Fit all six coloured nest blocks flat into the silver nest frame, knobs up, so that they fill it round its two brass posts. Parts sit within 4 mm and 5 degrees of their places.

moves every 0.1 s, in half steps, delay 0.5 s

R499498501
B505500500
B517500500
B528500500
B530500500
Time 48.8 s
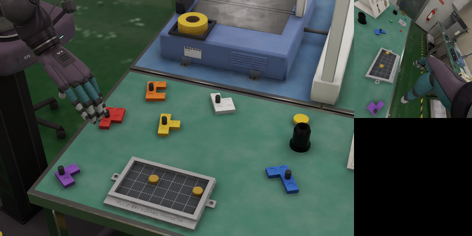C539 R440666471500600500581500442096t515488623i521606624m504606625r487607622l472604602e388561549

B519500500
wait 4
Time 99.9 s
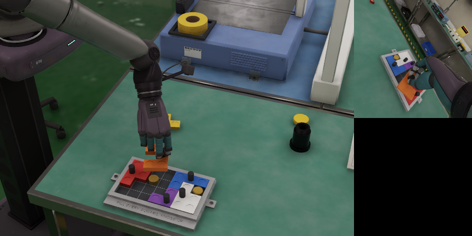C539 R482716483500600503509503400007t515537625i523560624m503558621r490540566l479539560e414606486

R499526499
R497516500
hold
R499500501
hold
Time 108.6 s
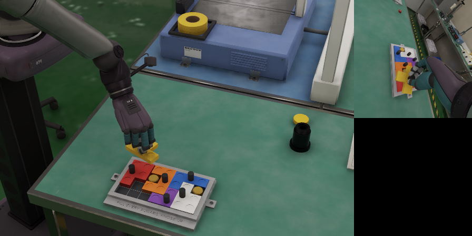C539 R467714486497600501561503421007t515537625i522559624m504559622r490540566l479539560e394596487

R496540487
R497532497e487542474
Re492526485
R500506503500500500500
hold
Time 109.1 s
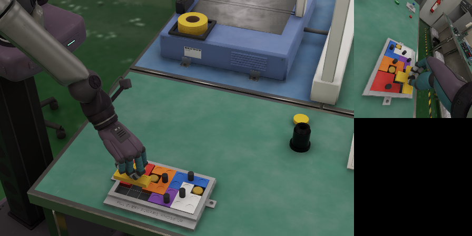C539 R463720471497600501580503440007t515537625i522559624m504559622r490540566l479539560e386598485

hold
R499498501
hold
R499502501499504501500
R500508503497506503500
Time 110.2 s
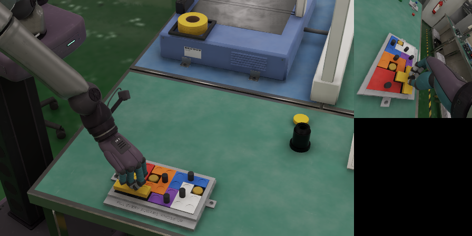C539 R463726470496600500580503440007t515537625i522559624m504559622r490540566l479539560e385604481

R500508503
R500508503
R499506501
R497506500
R497506500
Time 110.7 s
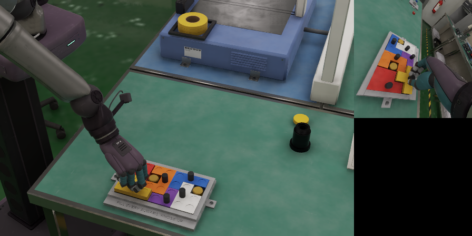C539 R463728470496600500580503440007t515537625i522559624m504559622r490540566l479539560e386607480

R499506501
hold
hold
hold
hold
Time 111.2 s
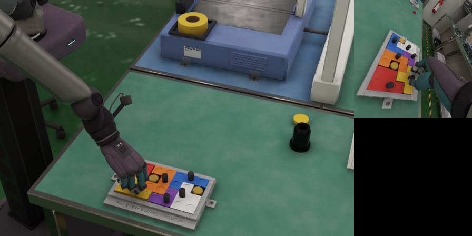C539 R463730470496600500580503440007t515537625i522559624m504559622r490540566l479539560e385609479

hold
R500500503
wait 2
R500500503t500504499i500497499m500497499
Rt501500500i500500501m500499500
Rt500498500i500502500m500502500
Rt500496500i500504500m500504500
R499494501t500487499i500510500m500510501
R499484501t500489499i501512501m501513502e497488506
R499462501t500493499i501506501m502507502e499466517
R499442501t500499499i501499501m502500501e501442531
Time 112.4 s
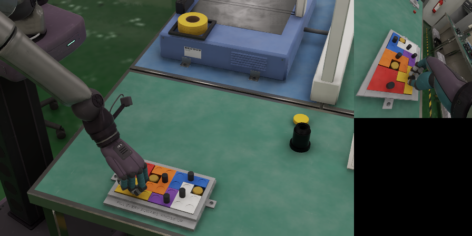C539 R463730470496600500580503440010t515535626i522560624m504560623r490540566l479539560e386609479

R499418501t500501500m501495501e506412551
R498398504500500497500t500501500
R495384507t500501500
R491382511502500496500m501499500
R482396519
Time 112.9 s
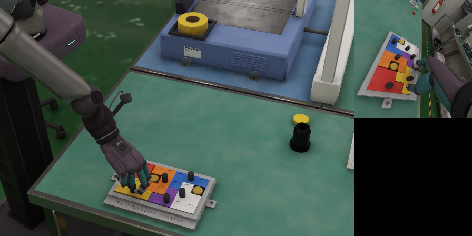C539 R463723470496600500580503440030t515525624i523569625m506570625r490540566l479539560e385604482

R474420528502500496500
R468452537500500497500
R467478535500500497500
R476494524
hold
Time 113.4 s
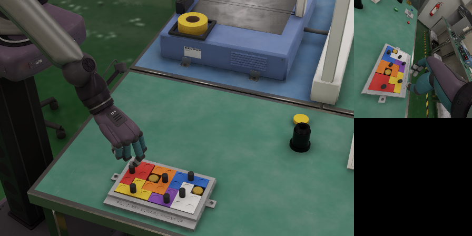C539 R461699473498600500580501440026t515526624i524567625m507567625r490540566l479539560e387579502

hold
hold
hold
hold
hold
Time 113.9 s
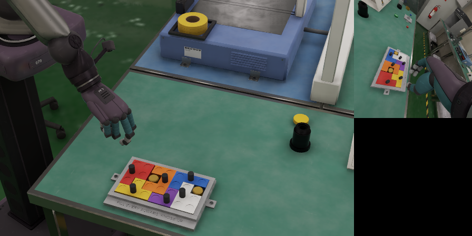C539 R456695478500600500580500440026t515526624i524567625m507567625r490540566l479539560e382573510

hold
hold
hold
hold
hold
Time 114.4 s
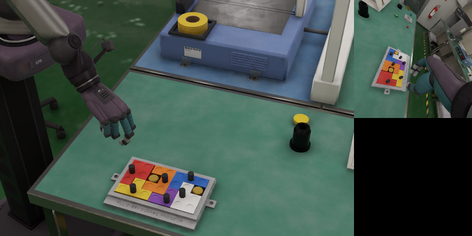C539 R456695478500600500580500440026t515526624i524567625m507567625r490540566l479539560e382573510

hold
hold
hold
hold
hold
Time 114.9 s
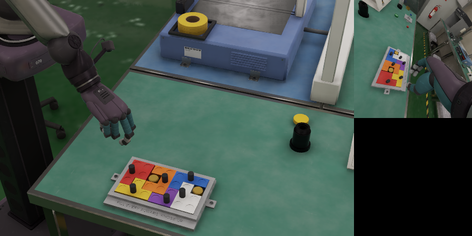C539 R456695478500600500580500440026t515526624i524567625m507567625r490540566l479539560e382573510

done
